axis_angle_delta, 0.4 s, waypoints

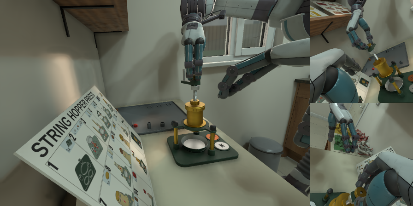R 595 -30 288, 0 0 -100, 41 91 -1, 19, tips 21 39 153, 33 79 154, 9 77 155. L 536 192 234, 26 -36 -90, -51 73 -45, 119, tips 21 14 152, 30 -130 154, 6 -130 154. Base. Camera 742 435 344, -1 -95 -30, -100 4 -7

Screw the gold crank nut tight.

right position: -0.1 0.0 0.1; rotation: 0.00 -0.03 -1.00 24.7; gripper: 0.4; thumb: 0.2 1.2 -0.3; index: -0.1 -0.5 -0.1; middle: 0.0 -0.7 -0.3
left position: 0.0 0.0 -0.1; rotation: 0.77 0.64 0.03 0.6; thumb: 0.0 0.0 0.0; index: 0.0 0.0 0.0; middle: 0.0 0.0 0.0
base: 0.0 0.0 0.0
